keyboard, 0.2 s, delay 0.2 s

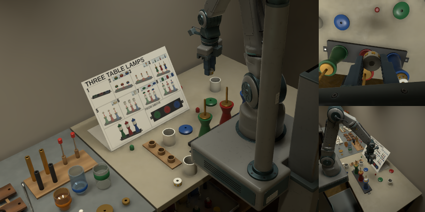R 135 868 1462, -1 100 0, 62 0 79, 28. Base. Camera 1899, -4 57 82, 100 7 0

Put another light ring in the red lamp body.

> x8 B -24 0 0.1
